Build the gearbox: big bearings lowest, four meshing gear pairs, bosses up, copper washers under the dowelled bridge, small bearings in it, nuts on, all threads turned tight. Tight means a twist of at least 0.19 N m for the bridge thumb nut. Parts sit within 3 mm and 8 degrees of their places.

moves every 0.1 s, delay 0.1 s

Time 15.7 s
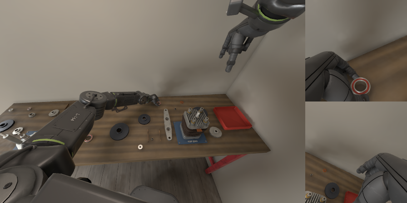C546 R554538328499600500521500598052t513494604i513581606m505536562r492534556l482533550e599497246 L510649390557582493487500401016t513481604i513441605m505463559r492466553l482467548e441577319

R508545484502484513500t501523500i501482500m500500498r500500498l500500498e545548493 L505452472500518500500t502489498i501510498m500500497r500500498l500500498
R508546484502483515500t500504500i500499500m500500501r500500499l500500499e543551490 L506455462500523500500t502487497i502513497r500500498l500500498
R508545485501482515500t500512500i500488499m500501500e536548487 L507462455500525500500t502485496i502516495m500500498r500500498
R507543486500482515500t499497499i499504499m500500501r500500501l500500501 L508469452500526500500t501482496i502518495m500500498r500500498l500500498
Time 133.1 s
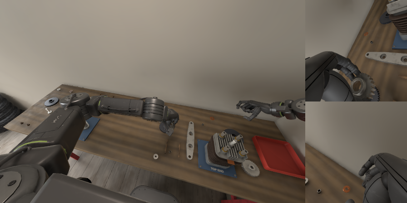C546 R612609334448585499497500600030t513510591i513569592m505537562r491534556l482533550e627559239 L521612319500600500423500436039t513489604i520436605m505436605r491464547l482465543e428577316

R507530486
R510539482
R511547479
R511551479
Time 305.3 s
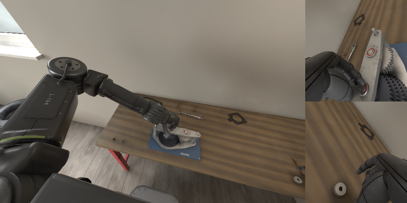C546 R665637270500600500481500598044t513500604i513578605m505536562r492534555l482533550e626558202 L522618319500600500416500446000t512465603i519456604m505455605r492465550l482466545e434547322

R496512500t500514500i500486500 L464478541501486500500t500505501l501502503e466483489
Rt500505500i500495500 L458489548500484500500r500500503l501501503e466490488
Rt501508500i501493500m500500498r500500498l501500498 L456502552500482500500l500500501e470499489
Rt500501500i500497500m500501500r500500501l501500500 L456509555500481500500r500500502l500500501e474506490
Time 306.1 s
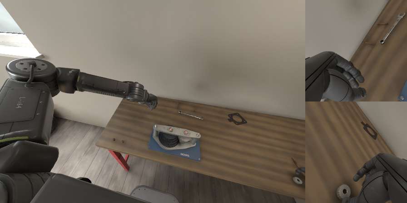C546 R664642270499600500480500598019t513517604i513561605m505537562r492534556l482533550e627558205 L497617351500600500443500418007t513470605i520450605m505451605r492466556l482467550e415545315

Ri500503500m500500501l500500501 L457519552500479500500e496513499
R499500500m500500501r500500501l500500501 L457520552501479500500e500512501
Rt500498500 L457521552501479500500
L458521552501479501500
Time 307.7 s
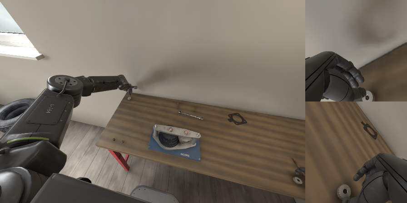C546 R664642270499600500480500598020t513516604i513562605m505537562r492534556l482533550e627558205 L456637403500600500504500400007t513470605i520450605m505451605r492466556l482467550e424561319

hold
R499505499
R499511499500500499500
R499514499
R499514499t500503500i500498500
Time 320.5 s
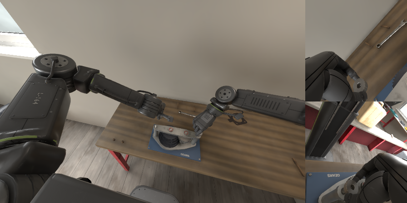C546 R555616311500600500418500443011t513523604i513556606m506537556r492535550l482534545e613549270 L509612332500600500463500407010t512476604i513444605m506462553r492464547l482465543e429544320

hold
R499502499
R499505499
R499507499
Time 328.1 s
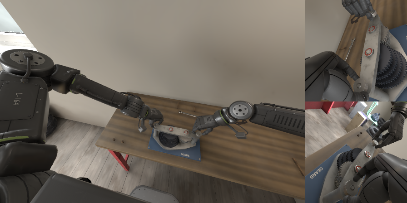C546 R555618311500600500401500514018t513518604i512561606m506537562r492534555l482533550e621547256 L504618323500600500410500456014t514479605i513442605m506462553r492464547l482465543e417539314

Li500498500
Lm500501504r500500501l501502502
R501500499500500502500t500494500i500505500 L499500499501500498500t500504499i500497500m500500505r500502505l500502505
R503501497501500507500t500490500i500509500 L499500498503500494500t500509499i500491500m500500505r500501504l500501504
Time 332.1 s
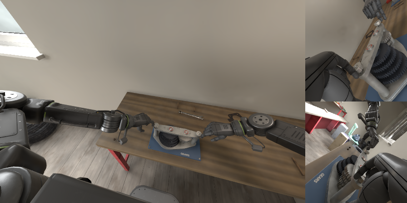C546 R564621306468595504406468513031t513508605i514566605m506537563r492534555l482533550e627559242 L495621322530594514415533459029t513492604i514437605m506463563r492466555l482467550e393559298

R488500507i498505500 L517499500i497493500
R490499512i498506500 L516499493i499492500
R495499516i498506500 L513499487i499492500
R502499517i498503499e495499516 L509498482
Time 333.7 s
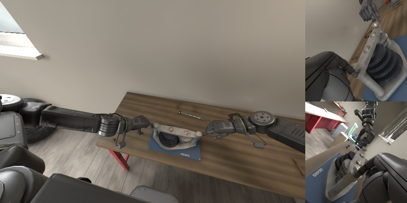C546 R568621309468595504406468513032t513508605i513569606m506537563r492534555l482533550e627560242 L493621317529595514415532458031t513492604i512432606m506463563r492466555l482467550e391560295

Ri499501500
hold
R497499496 L500500502
R492499491 L501500509
R487500489 L504500514
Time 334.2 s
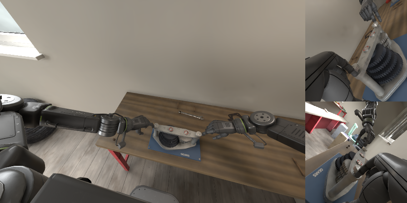C546 R568621309468595504406468513033t513508605i512571606m506537563r492534555l482533550e627560242 L493621317529595514415532458032t513492604i513430606m506463563r492466555l482467550e391560295

R484500489i501502500 L507500515i500498500e511495513
R483500494e499499504 L511500512i499494500
R483500501i501507500e498497509 L515501508i500491500
R487500508i500504500e496497515 L517501501i500489500
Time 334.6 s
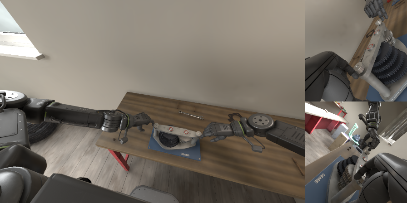C546 R563621306468595504406468513032t513508605i513568606m506537563r492534555l482533550e627559242 L495621322529595514415533458029t513492604i512437605m506463562r492466555l482467550e394559299

R491500512i499501500e495500517 L517500493i501490499
R497499514e495501516 L514499486i501493499
R502499515e496503512 L509499481
R508498514i499498500 L502500482i501501500
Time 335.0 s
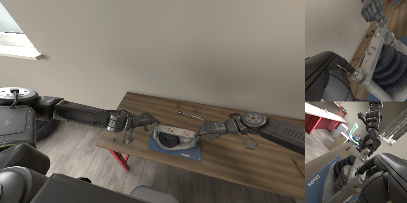C546 R559622309468595504406468513034t513508605i513573606m506537563r492534555l482533550e626559246 L500622321529595514415532458035t513492604i512425605m506463563r492466555l482467550e398560302

R512499510i500497500 L496500484i500504501
R515499505i500495500 L490500488i500504501
R516500498 L487499491i500505501
R514500491i500493500 L484499498i500505500
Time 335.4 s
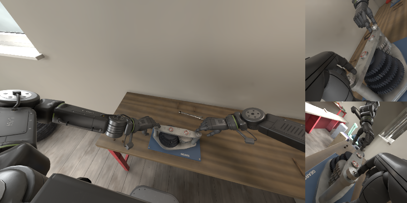C546 R563621313468595504406468513035t513508605i512575605m506537563r492534555l482533550e625560248 L500622316529595514415532458035t513492604i513426605m506463563r492466555l482467550e397562301

R510500484i501493500 L484499504i499506500
R504500481i502493500 L486500510i498506500
R497500479 L490500516i496505500
R490500483i502500500 L495501519
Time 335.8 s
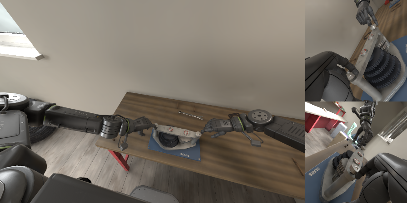C546 R566622310468595505407467514031t513508605i511566605m506537563r492534555l482533550e626560244 L495622316529595514415533459032t513492604i516431606m506463562r492466555l482467550e392560297

R486500489i501503500 L503501519i497498500
R485501495i500505500 L509500514i498496500
R485501501i500508501 L515500508i498493500
R487500507i499508500e496498515 L516499501i499491500
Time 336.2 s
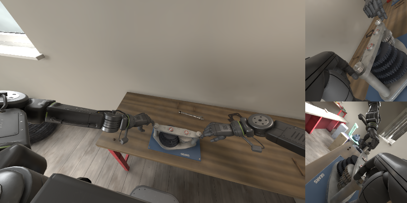C546 R563622306468595504406468513030t513508605i514565605m506537563r492534555l482533550e627560241 L495622322529595514415532458029t513492604i512437605m506463562r492466555l482467550e394559299

R490499512 L517500493i500490499
R496499515i499504500 L514499486
R502499515i499502500 L510499482i502496499
R508499512i499499500 L503499481i502500500
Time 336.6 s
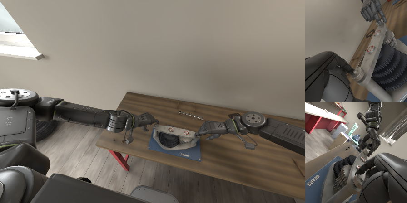C546 R560622309468595504406468513034t513508605i513573605m506537563r492534555l482533550e626560245 L500622321529595514415532458034t513492604i510426604m506463563r492466555l482467550e397561302

R512499509i499497500 L496499482i502501501
R514499504i500496500 L490500487i501503501
R515500498i500494500 L486500492i501504501
R513500491i501495500 L485500499i500505500
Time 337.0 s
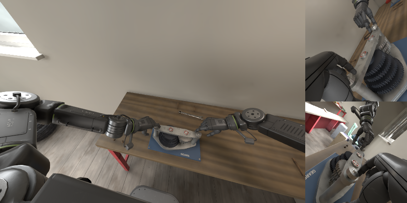C546 R563622313468595504406467513035t513508605i511574605m506537563r492534555l482533550e625560248 L500622316529595514415532458035t513492604i513425605m506463563r492466555l482467550e396563301

R510500485i502493501 L485499504i499504500
R504500481 L487499510i498505500
R496500478i503494501 L489500516
R489500482i503499500 L494501519i495503500
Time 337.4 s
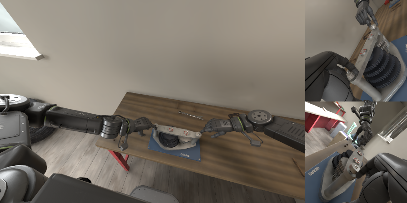C546 R566622310468595505407467514032t513508605i511568605m506537563r492534555l482533550e626560243 L495622315530595514415533459033t513492604i517429606m506463563r492466555l482467550e392561296

R485500490i501501500 L501501520i495498500
R485500497i500504500 L510501516i497496500
R486500501i499504500 L516500511i497493500e517499517
R488499506i499506500 L516499505i499492500
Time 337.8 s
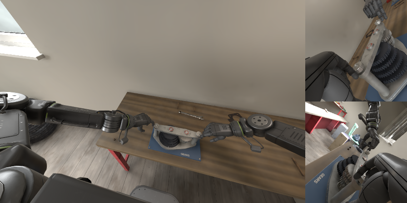C546 R563622306468595504406468513030t513508605i514566606m506537563r492534555l482533550e627560242 L495622322529595514415533459029t513492604i512436605m506463562r492466555l482467550e394560298

R490499512i498506500e495498518 L511499501i500492500
R495499516i498506499 Li500493499
R501499517i498504499 Li501499500
R507499515i498501499 Li502501500
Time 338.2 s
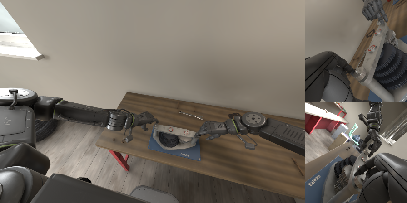C546 R559622309468595504406467513034t513508605i513572606m506537563r492534555l482533550e625560246 L499622323529595514415532458034t513492604i511427605m506463563r492466555l482467550e397560302

R512500510i499499500 Li502503500
R515500504i500498500 Li501502500
R516500496i500497501
R514500490i501497501
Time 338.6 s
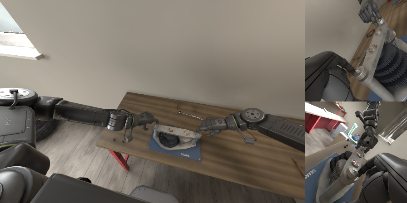C546 R563622313468595504406467513035t513508605i511574605m506537563r492534555l482533550e625560248 L499622323529595514415532458033t513492604i513429605m506463563r492466555l482467550e397560302

R512499485i502494501 L500499499
R509500484i503493501
Ri504493500
R501500490
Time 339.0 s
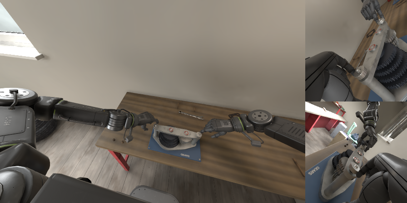C547 R567622310468595504407467514033t513508605i511571605m506537563r492534555l482533550e626560243 L499622323529595514415532458033t513492604i513429605m506463563r492466555l482467550e397560301

Ri501500500
Ri499502500
Ri499503500
hold
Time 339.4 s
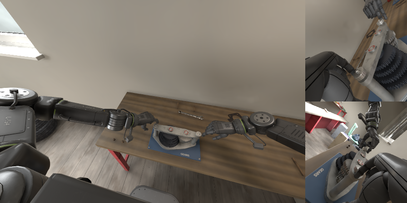C546 R568622309468595504406468513032t513508605i513569605m506537563r492534555l482533550e627560242 L499622323529595514415532458033t513492604i513429605m506463562r492466555l482467550e397560302

hold
hold
hold
hold
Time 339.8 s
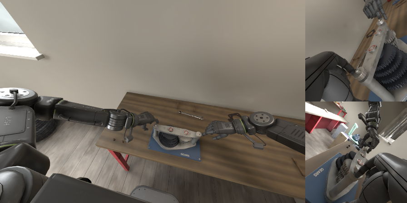C546 R568622309468595504406468513033t513508605i513570605m506537563r492534555l482533550e627560242 L499622323529595514415532458033t513492604i513429605m506463563r492466555l482467550e397560302

R495499495
R490499491
R486499489 L500499498
R484499491 L499499498
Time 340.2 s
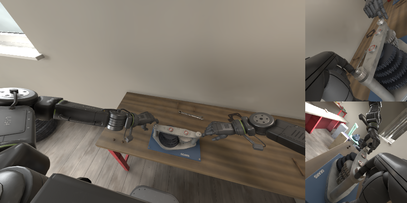C546 R566622307468595504406468513031t513508605i513567605m506537563r492534555l482533550e627560242 L499622323529595514415532458033t513492604i513429605m506463563r492466555l482467550e397560302

R482499497i500506500
R483499504i500508500
R486499511i499509500
R491500515i499508500
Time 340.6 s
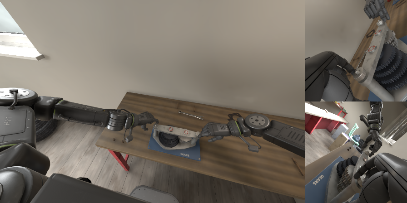C546 R561622307468595504406468513031t513508605i514568605m506537563r492534555l482533550e626560243 L499622323529595514415532458033t513492604i513429605m506463563r492466555l482467550e397560302

R498500517i499507500e495498517
R504499515i499503500e496498513
R510499512i499498500
R513499507i500496500
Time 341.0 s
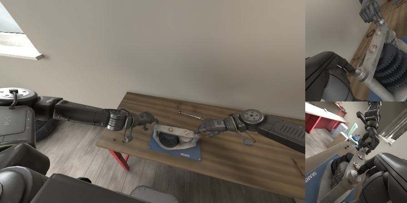C546 R561622312468595504406468513035t513508605i512575605m506537563r492534555l482533550e625560247 L499622323529595514415532458033t513492604i513429605m506463563r492466555l482467550e397560302

R515500500i500496500
R515500494i501496500
R512500487i501496500
R507500483i502496500
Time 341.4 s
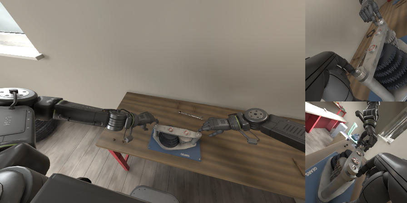C546 R565622313468595504406467513034t513508605i511573605m506537563r492534555l482533550e625560247 L499622323529595514415532458033t513492604i513429605m506463563r492466555l482467550e397560301

R500499480i503495501
R493500479
R488499483
R485499490i501503500
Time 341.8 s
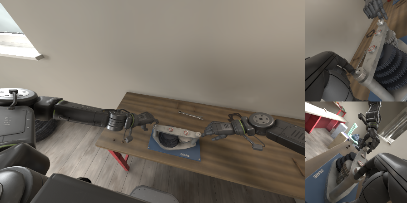C546 R566622307468595505406467514031t513508605i513566606m506537563r492534555l482533550e626560242 L499622323529595514415532458033t513492604i513429605m506463563r492466555l482467550e396560302

R484500499i501504500
R484500505i500504500
R488500510i499503500
R492499514e495498518
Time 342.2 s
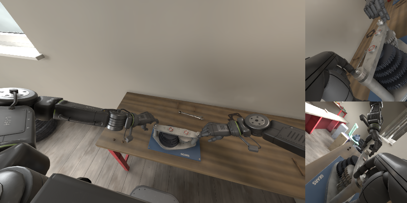C546 R561622307468595504406468513032t513508605i515568606m506537563r492534555l482533550e626560242 L499622323529595514415532458033t513492604i513429605m506463563r492466555l482467550e397560302

R498499516i498504499e495500516
R504499517i497502499e496499513
R511499513
R514500507i498498500
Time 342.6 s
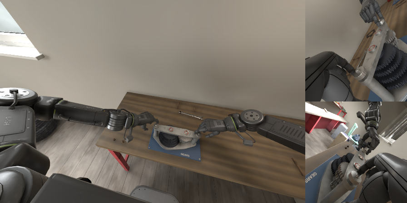C546 R561622312468595504406468513034t513508605i512573605m506537563r492534555l482533550e625560247 L499622323529595514415532458033t513492604i513429605m506463563r492466555l482467550e397560302

R515499500i500497500
R514500494
R511500488i501497500
R507500483i502497501
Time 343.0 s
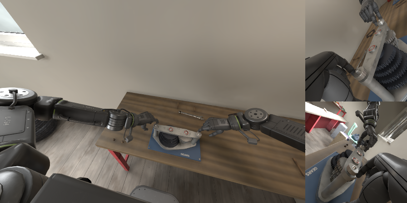C546 R565622313468595504406467513034t513508605i511572605m506537563r492534555l482533550e625560247 L499622323529595514415532458033t513492604i513429605m506463563r492466555l482467550e397560302

R502499480
R497499477i503498501
R495499483
Ri502503500
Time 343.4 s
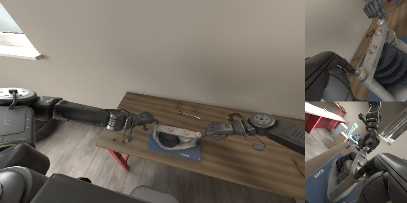C546 R566622307468595505406467514032t513508605i513568606m506537563r492534555l482533550e627560241 L499622323529595514415532458033t513492604i513429605m506463563r492466555l482467550e396560302

Ri500502500
hold
Ri499501500
hold
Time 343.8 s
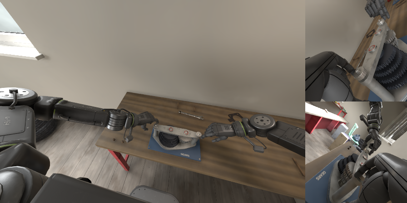C546 R566622306468595504406468513033t513508605i514570606m506537563r492534555l482533550e627560240 L499622323529595514415532458033t513492604i513429605m506463563r492466555l482467550e397560302

R496499496 L504499497500496501500t500494500i500506500
R489499492 L511498494498490504500t500490500i500508500
R482499493 L515497492496484506500i500509500m500500499r500500499l500500499
R478500500 L513496493495480507500t501482497i502519497m500500497r500500498l500500498
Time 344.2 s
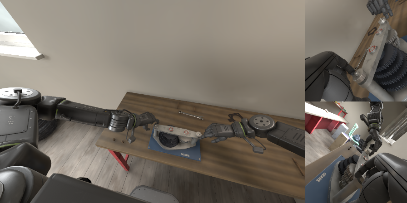C546 R564622305468595504406468513033t513508605i513571606m506537563r492534555l482533550e627560240 L501622322526595515417530453024t513485604i512434605m506463562r492466555l482467550e398561303

R479499510500496498500t500506500i500496500e494497524 L509495496495479507500t502473491i504529491r500500497l501500498
R484498519500489496500t500511500i500490500 L505495499494479507500t503473490i505530489m500500497l501500498
R489496520500483494500t500505500i500496500 L503495500494479507500t500508502i500499501m500500502r500500502l500500502e528498518
R492495514500480492500t501517497i501484497m500500498r500500498l500500499 L502495500494479507500t501510503m500500502r500500502l500500502e530495518
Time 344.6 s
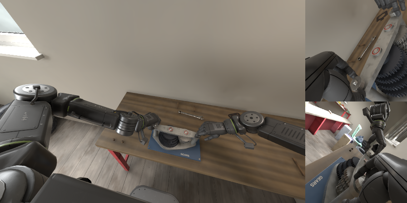C546 R558622308470595502405470507024t513515605i513565606m506537563r492534555l482533550e625559246 L503621322514598513429519432008t512474602i512442604m506463559r492467553l483467548e406562309

R494495506501479492500t502529491i503471491m500500497l500500498 L502496500493478506500t501511502m500500503
R495496501501478492500t504535486i505466486r500500497l501500498 L502497500493478506500t501506501r500500501
R496496500502478492500t499493502i500502501m500500501r500500501l500500501 L502497500492479505500t500501500e529490514
R496496500502478492500t498490502 L502496501492479505500t500498500e530484514
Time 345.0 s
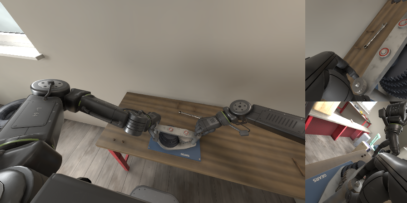C546 R556621311479598496404479482008t514526603i512557605m506537560r492534553l482533548e621558257 L504620322505600507447509415020t513484605i513440606m506464562r492467555l482467550e416562315

R496496499503478492500t497489502i500504501 L500496501493483504500t500492500i500507500e524480511
R496497498503478492500m500500501r500500501 L499498500496489502500e516483507
R497497498503478493500t500499500i500501500 Lt500494500i501507500
R498497499503478493500t500502500i500499500 Lt499495499i500503499
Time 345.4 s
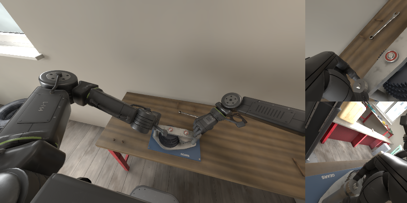C546 R555620311489599496410489458021t512515605i512561606m506537562r492534555l482533550e616556265 L504619322500600500464500407012t513478605i512443606m506464562r492467555l482467550e424556319

R498497498504478493500e487490519 Lt500487496i502516495m500500499r500499499l500500499
R498497498505478493500e485485519 Lt503474490i505529488m500500497r500500498l500500498
R498497498504482494500t500506500i500494500 Lt504465483i508537480r500500497
Ri500494500 Lm500500497l501500498
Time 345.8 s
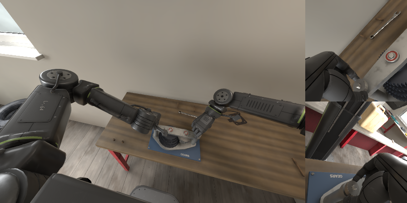C546 R555620310498600499423498436018t512518605i513560606m506537562r492534555l482533550e612553270 L504620322500600500464500407009t513476605i512445606m506463560r492466554l482467549e424555319

R499499499t500506500i500493500 Lm500500497r500500498l501500498
Rt500502499i500497499 Lt503466483r500500498
Rt501515496i502485495m500500499r500500499l501500499 Li508536480m500500497r500500498l500500498
Rt503528489i505473488m500500497r500500497l501500498
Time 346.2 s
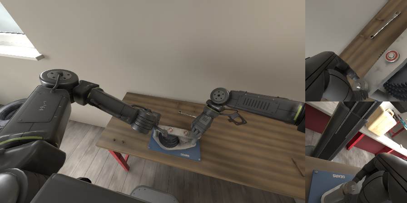C546 R555620310500600500428500431012t512521605i512556606m506537562r492534555l482533550e611551273 L504620322500600500464500407008t514475604i512445606m506463557r492467551l483467547e425555319

R500500499501500500500t505536483i507465481 Lm500500497r500500498l500500498
Ri507466482m500500497l501500498
Ri507466481m500500497r500500498l500500498
Rr500500498 Lm500499499r500499498l500499499
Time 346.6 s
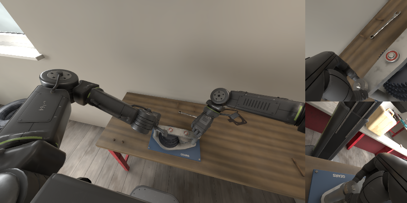C546 R555620310500600500428500431009t512524604i513554605m506537559r492534552l483533547e611551273 L504620322501600500464500407008t514475604i512445606m506463554r492467549l482467545e425555319

R499499499500503500500m500500497r500500498l500500498e499498501 L500499499500503500500
R499499499500517500500e507497491 L500499499500517501500e490490495
R499499499500534500500m500500498r500500498l500501498 L501499499500534501500e480482492
R500500499500547500500m500500498r500500498 L500499499500547501500m500500499r499499499l500499499
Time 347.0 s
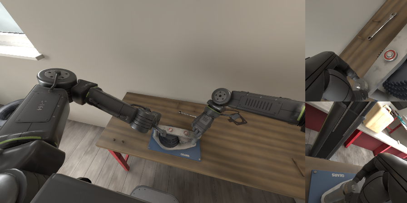C546 R555619310500600500421501438009t512524604i513554605m506537555r492534550l482533545e611550272 L504619322500600500455500411009t514475604i512446606m506462553r492466548l482466544e424554319

R500500499500552500500e522494467 L500499499500552500500
R500500499500553501500 L500500498499554500500
R500500499500554501500m500501499r500501499l500501499 L500500498499553500500
R500500499500554501500 L500499499499548499500e505470498
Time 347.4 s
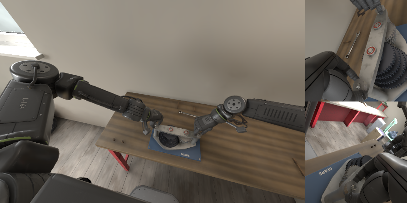C546 R555619311501600500400501493009t512524604i513554605m506537554r492534549l482534544e619548262 L504619322498600500412499452009t513475604i512445606m506462552r491465547l482465543e416546315

R500500498501552500500e512495474 L500499500500542499500e508481501
R500499498501546500500e510503478 L500499500500537499500e504499502
R499500498501540500500r499501499 L500500500501536499500
R500500499500536501500 L501500499500536500500
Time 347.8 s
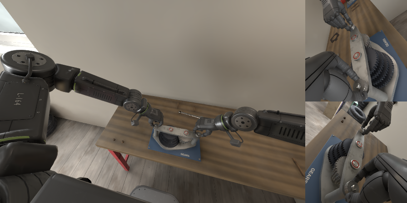C546 R555619311501600500413501549009t511524604i513554605m506538553r492535548l482535543e623546252 L504619322499600500400499499009t513475604i512445606m506462552r491465547l482465543e417539315

R499500499500533500500 L500499498500536500500
R500500499500533500500 L500499498499537500500
R500500499500533499500 L500499497499537499500e512520507
R500500499501533499500 L500499497499537499500
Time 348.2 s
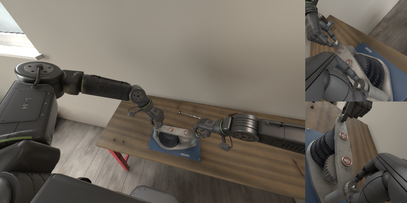C546 R555619310500600499439500579009t510524604i513554605m506538553r491536547l482535543e625548249 L504619322499600500408499539009t514475604i513446606m506462552r491465547l482465543e417547316

R500500499501533499500t508534483 L500499497500536500500
R500499500501534500500 L500499497500536500500
R500499499501534500500 L500499498500536500500e527507510
R500500499500533500500e492506520 L500499498500537500500
